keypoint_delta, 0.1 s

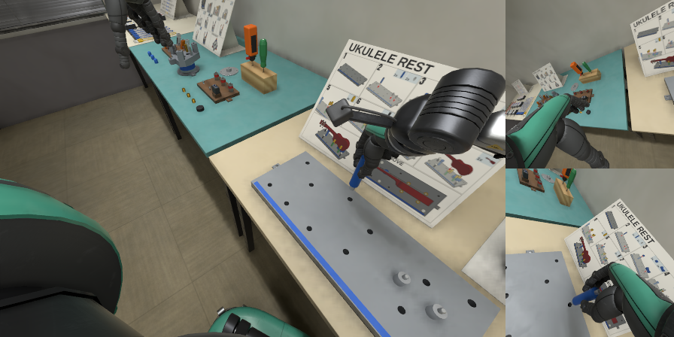R 206 323 274, -1 100 -1, 30 2 96, 13, tips 15 32 124, 24 59 125, 6 59 125, -10 42 56, -22 42 51. L -219 141 446, 1 100 -1, -41 0 -91, 96, tips 15 12 123, 21 -106 124, 4 -106 125, -13 -107 122, -28 -104 102. Base. Head 25 42. Camera 464, -4 75 66, 100 5 0

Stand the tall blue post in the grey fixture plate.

R501499497503500513496499489t501511497i499495499m500496498r500500500l500500500 L501498497500501501500501501 B514512507
